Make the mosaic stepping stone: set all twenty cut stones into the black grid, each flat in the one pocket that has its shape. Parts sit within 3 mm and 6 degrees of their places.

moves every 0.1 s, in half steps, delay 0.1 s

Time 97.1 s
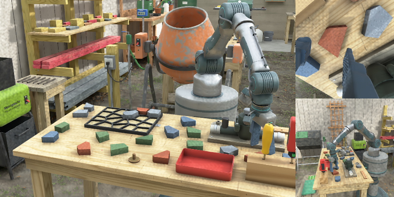C519 R599647529504598517462485591067e588534600

R501532496
R500530500
R500524502
R500514502
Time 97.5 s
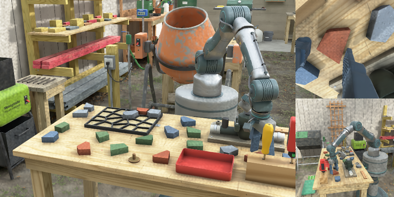C519 R599654528504598518462485591067e588538597

R498506500
R498502500
hold
hold
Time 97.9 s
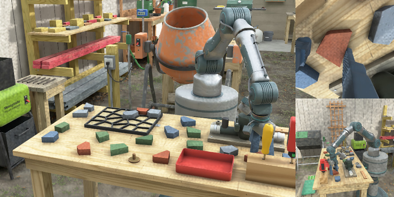C519 R599655528504598518462485591067e589539596

R500498502500500500479
hold
hold
hold
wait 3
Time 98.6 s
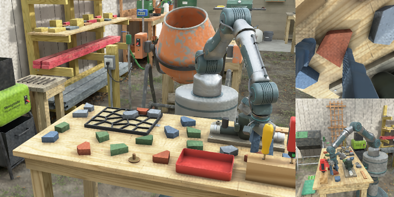C519 R599655528504598518462485591056e589539596

hold
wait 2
R500478502
R500458502
R500442502
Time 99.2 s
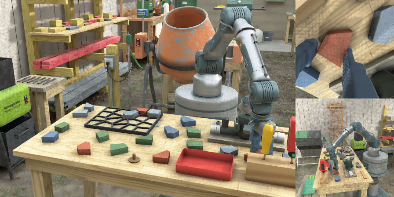C519 R600653528504598518462485591055e589539596

R497434503498502500500
R485424511500512500500
R468424521500526500500
R440450535500550498500
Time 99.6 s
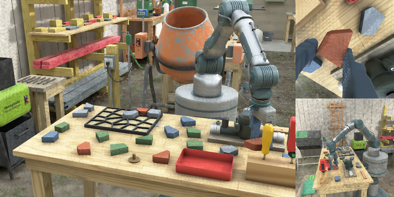C519 R598639529505598517468485594055e587532601

R416480547500570498500
R405498553500580500500
R403502552500582500500
R401502550500584500500
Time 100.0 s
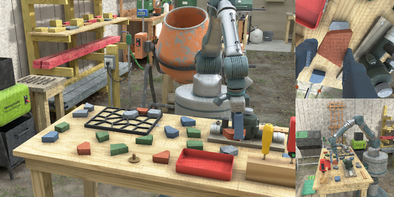C519 R581636539513598512518486597055e578523611

R397502549500584500500
R396502547501582502500
R394502544501582502500
R393502544500582500500
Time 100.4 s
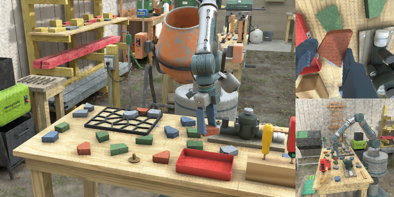C519 R559637549518598503572485568055e567516620

R389502543500582500500
R384502544500582502500
R383502541501582502500
R382502543501582502500
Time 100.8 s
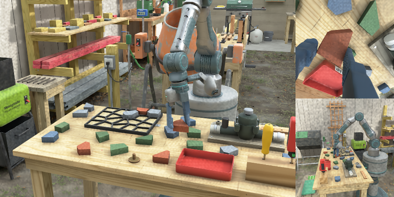C519 R534638558517598491598484514055e557513628

R380504545501582502500
R377502548499582504500
R375502550499584504500
R373502549501584502500
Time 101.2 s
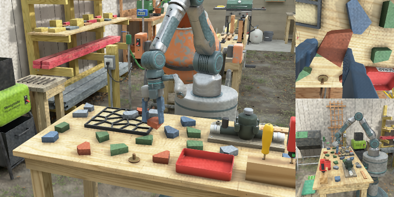C519 R508639568509598483588484455055e548513634

R370504551501582502500
R369502555501582502500
R370502559501582502500
R370502561501582502500
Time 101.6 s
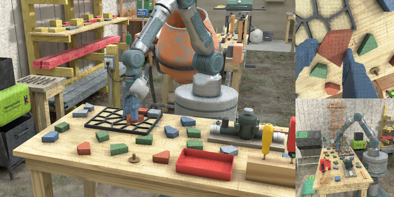C519 R481641579499598482545484412055e538515638

R369502563501582502500
R376504562501578502500
R387508559501572504500
R420508542501552504500
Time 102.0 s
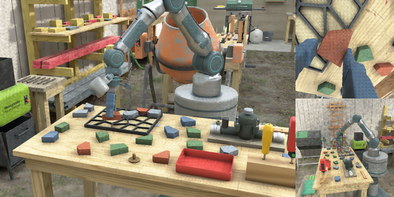C519 R454642592489598486488485402055e526520642

R455510526501530502500
R483516510501512502500
R496522501
R502520500
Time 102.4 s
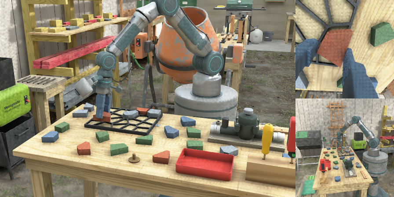C519 R445646597485598489468484406055e520524642

R502514500502500500500
R502504500
R502498500
hold
